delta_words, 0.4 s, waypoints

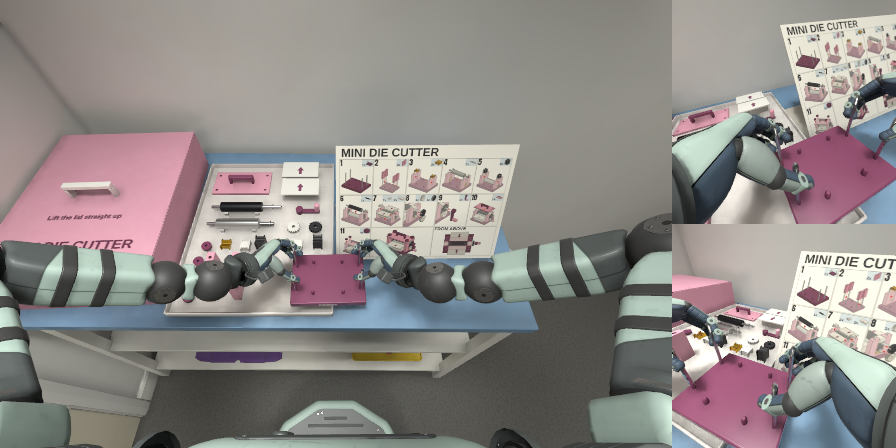R 47 620 326, -70 71 0, 0 0 100, 51, tips 13 9 104, 17 71 105, 4 74 105, -11 72 102. L -88 619 325, 67 74 0, 0 0 -100, 53, tips 13 -3 105, 18 -66 105, 4 -72 105, -11 -69 102. Base. Head 0 55. Camera 740, 0 82 57, 100 0 0

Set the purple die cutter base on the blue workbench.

R right 90 up 2 near 15 tipaway 0 close 15t501529495i500485498m499491498r501493499 L right 88 up 3 near 13 tipaway 0 close 15t501474499i500513499m500511498r501507499 B500500500
